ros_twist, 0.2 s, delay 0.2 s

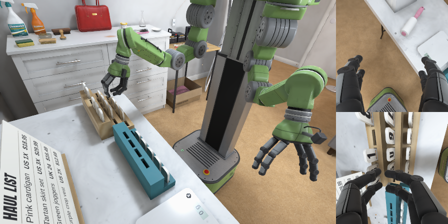R 609 -199 169, 34 -3 -94, -93 9 -35, 8, tips 18 -31 146, 18 -7 135, -18 -7 135, -18 -31 147. L 421 490 187, 37 31 -88, 74 -67 8, 126, tips 18 74 147, 18 -74 147, -18 -74 147, -18 74 147. Base. Camera 895 496 611, -54 -59 -60, -77 64 6

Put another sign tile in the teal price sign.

right_twist: {linear: {x: 0.006, y: -0.120, z: 0.023}, angular: {x: 0.00, y: 0.03, z: 0.00}}
right_gripper: {position: 0.008}
right_thumb: {thumb_x: 0.000, thumb_y: 0.000, thumb_z: 0.000}
right_index: {index_x: 0.000, index_y: 0.000, index_z: 0.000}
right_middle: {middle_x: 0.000, middle_y: 0.000, middle_z: 0.000}
right_ring: {ring_x: 0.000, ring_y: 0.000, ring_z: 0.000}
left_twist: {linear: {x: 0.000, y: -0.002, z: 0.001}, angular: {x: 0.00, y: 0.00, z: 0.00}}
left_gripper: {position: 0.126}
left_thumb: {thumb_x: 0.000, thumb_y: 0.000, thumb_z: 0.000}
left_index: {index_x: 0.000, index_y: 0.000, index_z: 0.000}
left_middle: {middle_x: 0.000, middle_y: 0.000, middle_z: 0.000}
left_ring: {ring_x: 0.000, ring_y: 0.000, ring_z: 0.000}
cmd_vel: {linear: {x: 0.000, y: 0.000}, angular: {z: 0.00}}
